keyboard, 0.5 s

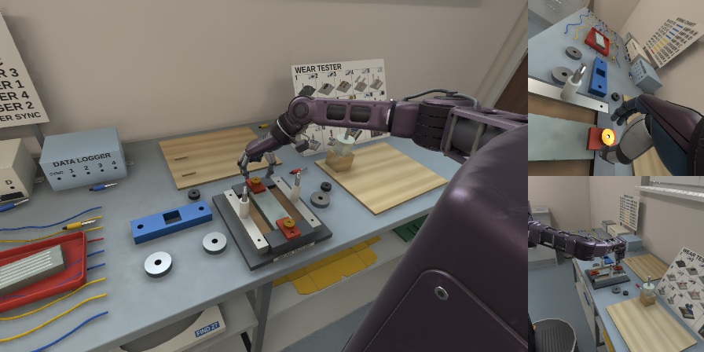R 14 423 554, 0 100 0, -100 0 1, 41, tips 12 12 104, 20 65 105, 5 66 105, -8 34 54, -18 33 49. Base. Camera 514, 4 61 79, 100 -7 0

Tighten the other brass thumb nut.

> d30 r7 s57 q19 x1 ring 0 -1 1
